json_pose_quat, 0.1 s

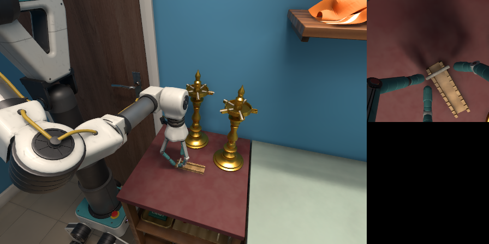R 435 44 40, 0 -1 -100, 87 49 -1, 42, tips 0 -13 200, 48 28 199, -11 6 200. Camera 619 -445 638, -24 76 -60, 95 30 -1
{"arm": {"position": [0.435, 0.044, 0.040], "rotation": [0.001, 0.507, 0.862, -0.004], "gripper": 0.042, "thumb": [0.000, -0.013, 0.200], "index": [0.048, 0.028, 0.199], "middle": [-0.011, 0.006, 0.200]}}

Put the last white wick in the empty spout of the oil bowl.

{"arm": {"position": [0.435, 0.045, 0.036], "rotation": [0.001, 0.505, 0.863, -0.004], "thumb": [0.000, -0.014, 0.200]}}
